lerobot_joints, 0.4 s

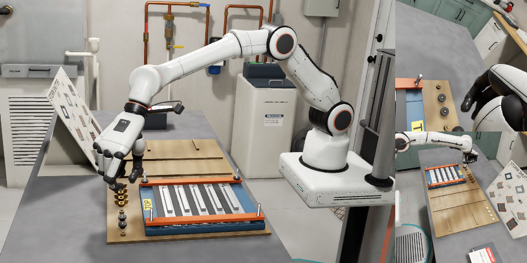R joints -13 39 71 17 53 -69, 758 259 87, -2 -1 -100, 63 77 -2, 15, tips 24 40 155, 24 93 156, 9 61 105, -14 57 94, -30 55 84. Torso joints 475. Base. Camera 795 1361 645, -19 -92 -34, -98 18 5
{"j1.pos": -12.7, "j2.pos": 38.8, "j3.pos": 71.3, "j4.pos": 17.5, "j5.pos": 52.6, "j6.pos": -69.2, "grip.pos": 11, "thumb_x.pos": 24.2, "thumb_y.pos": 40.5, "thumb_z.pos": 154.9, "index_x.pos": 24.5, "index_y.pos": 92.8, "index_z.pos": 156.3, "middle_x.pos": 8.7, "middle_y.pos": 61.3, "middle_z.pos": 104.7, "ring_x.pos": -13.8, "ring_y.pos": 57.2, "ring_z.pos": 94.2, "little_x.pos": -30.1, "little_y.pos": 55.5, "little_z.pos": 84.4, "t1.pos": 475.0, "forward.pos": 0.0, "left.pos": 0.0, "turn_left.pos": 0.0}

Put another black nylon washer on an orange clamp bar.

{"j1.pos": -17.0, "j2.pos": 41.7, "j3.pos": 72.8, "j4.pos": 15.2, "j5.pos": 38.5, "j6.pos": -50.4, "grip.pos": 11, "thumb_x.pos": 24.1, "thumb_y.pos": 39.7, "thumb_z.pos": 154.7, "index_x.pos": 25.2, "index_y.pos": 91.8, "index_z.pos": 156.2, "middle_x.pos": 8.5, "middle_y.pos": 62.2, "middle_z.pos": 104.2, "ring_x.pos": -13.9, "ring_y.pos": 57.2, "ring_z.pos": 94.2, "little_x.pos": -30.0, "little_y.pos": 55.6, "little_z.pos": 84.0, "t1.pos": 475.1, "forward.pos": -0.1, "left.pos": 0.0, "turn_left.pos": 0.0}
